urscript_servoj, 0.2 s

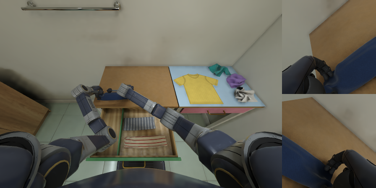R joints -20 45 -44 55 -3 -70 60, 553 115 807, 0 0 -100, 100 0 0, 33, tips 15 23 124, 24 71 125, 6 71 126, -10 40 66, -21 39 60. L joints -9 26 43 82 4 -70 -37, 544 336 805, 0 -1 -100, -100 0 0, 33, tips 15 -23 124, 23 -71 126, 7 -71 125, -10 -40 66, -21 -39 59. Torso joints 596. Base. Head 0 54. Camera 107 1 1447, 58 0 -82, 0 -100 0
servoj([-0.3569, 0.7818, -0.7639, 0.9644, -0.0441, -1.2277, 1.0518]) # right
rq_move(168) # right
set_thumb([0.015, 0.023, 0.124]) # right
set_index([0.024, 0.071, 0.125]) # right
set_middle([0.006, 0.071, 0.126]) # right
set_ring([-0.010, 0.040, 0.066]) # right
set_little([-0.021, 0.039, 0.060]) # right
servoj([-0.1493, 0.4501, 0.7569, 1.4263, 0.0714, -1.2297, -0.6413]) # left
rq_move(168) # left
set_thumb([0.015, -0.023, 0.124]) # left
set_index([0.023, -0.071, 0.126]) # left
set_middle([0.007, -0.071, 0.125]) # left
set_ring([-0.010, -0.040, 0.066]) # left
set_little([-0.021, -0.039, 0.059]) # left
set_torso([0.596])
set_base([0.000, 0.000, 0.0000])
set_head([0.0016, 0.9508])

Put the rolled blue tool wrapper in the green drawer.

servoj([-0.3611, 0.7742, -0.7651, 0.9435, -0.0518, -1.2032, 1.0620]) # right
rq_move(167) # right
set_index([0.024, 0.070, 0.125]) # right
servoj([-0.1468, 0.4404, 0.7574, 1.4054, 0.0803, -1.2019, -0.6477]) # left
set_middle([0.007, -0.070, 0.125]) # left
set_base([0.000, 0.000, 0.0001])
set_head([-0.0008, 0.9508])
